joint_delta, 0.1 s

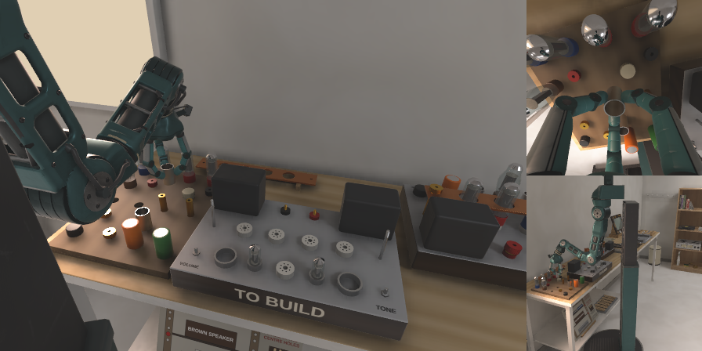R joints 27 6 109 28 -85 138, 437 -124 108, 1 0 -100, -94 -33 -1, 24, tips 0 -20 152, 18 10 153, -18 11 152. Torso joints 762. Base. Camera -251 -203 497, 83 -19 -52, -21 -98 2

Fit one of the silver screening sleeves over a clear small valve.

R559464607488438547485t500514493i480488489m519489489 B500500500
